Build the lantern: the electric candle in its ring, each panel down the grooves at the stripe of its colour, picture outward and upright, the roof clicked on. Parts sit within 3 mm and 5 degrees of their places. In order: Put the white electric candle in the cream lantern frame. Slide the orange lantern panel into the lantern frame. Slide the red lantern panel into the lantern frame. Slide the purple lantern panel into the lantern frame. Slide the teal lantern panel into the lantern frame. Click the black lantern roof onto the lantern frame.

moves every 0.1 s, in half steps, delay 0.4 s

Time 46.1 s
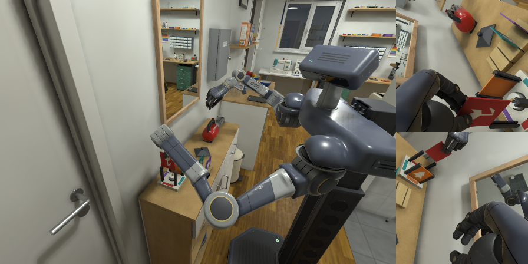C530 R525602504463590522428487432016t515531625i524562626m506562625r490540566l479539560e628594525 L469631418464591522460506409000t515461624i523446625m506447626r490458557l478458552e520610329

L502502497500506504500
L503502499500506504500
L503502499499506502500
L503504499499506502500
L501506498
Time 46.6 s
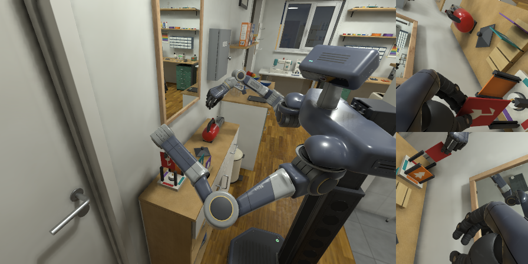C530 R525602504463590522428487432016t515531625i524562626m506562625r490540566l479539560e628594525 L470631419463590523457505410000t515461624i523446625m506447626r490458557l478458552e520610329

L501508498
L502508497
L502510497
L501508498
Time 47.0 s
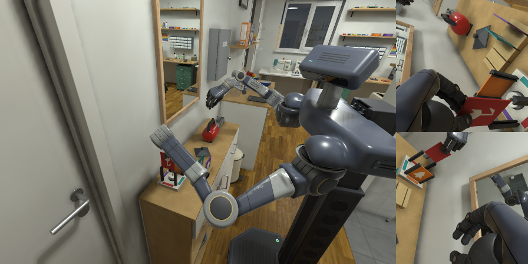C530 R525602504463590522428487432016t515531625i524562626m506562625r490540566l479539560e628594525 L470632419463590523454504411000t515461624i523446625m506447626r490458557l478458552e520611330

L503506499
hold
Li500502499m499504497r500499500
hold
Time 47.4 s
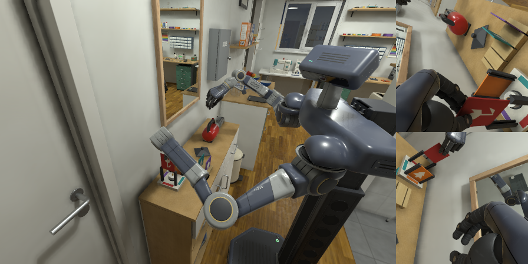C530 R525602504463590522428487432016t515531625i524562626m506562625r490540566l479539560e628594525 L470634419463590523454504411000t515461624i523446625m506447626r490458557l478458552e521612330

hold
hold
L502522497
L501546498
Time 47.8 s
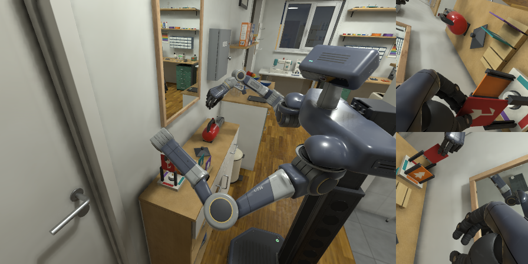C530 R525602504463590522428487432016t515531625i524562626m506562625r490540566l479539560e628594525 L470635419463590523454504411000t515461624i524446625m506447625r490458557l478458552e521612329

L501556498e507524500
L501558498
L502556497
L504550498t500495499m500503499
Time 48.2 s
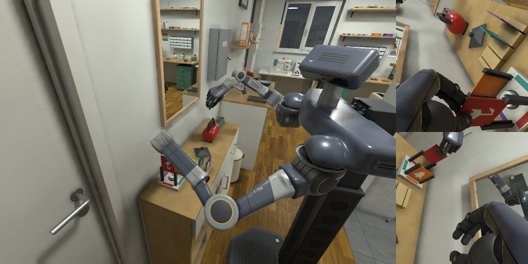C530 R525602504463590522428487432016t515531625i524562626m506562625r490540566l479539560e628594525 L470640419463590523454504411000t515461624i524446625m506447625r490458557l478458552e522615329

L501536498t500498500i500501500m500501500
L501522498t500501500i500499500m500499500
L503510499t500502500i500498500m500498500
Lt500503500i500497500m500497500
